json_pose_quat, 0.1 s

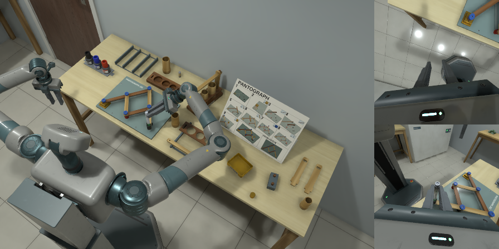R 554 -1 175, -49 66 -57, 81 59 -1, 15. L 390 463 203, 0 1 -100, 35 -94 -1, 36. Base. Camera -230 -610 1534, 50 24 -83, 44 -90 0
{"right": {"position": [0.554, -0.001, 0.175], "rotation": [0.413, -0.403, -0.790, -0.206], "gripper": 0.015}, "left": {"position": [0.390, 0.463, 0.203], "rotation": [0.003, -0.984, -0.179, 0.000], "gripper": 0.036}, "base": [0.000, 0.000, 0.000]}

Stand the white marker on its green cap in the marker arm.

{"right": {"position": [0.554, 0.000, 0.151], "rotation": [0.412, -0.403, -0.791, -0.206], "gripper": 0.000}}
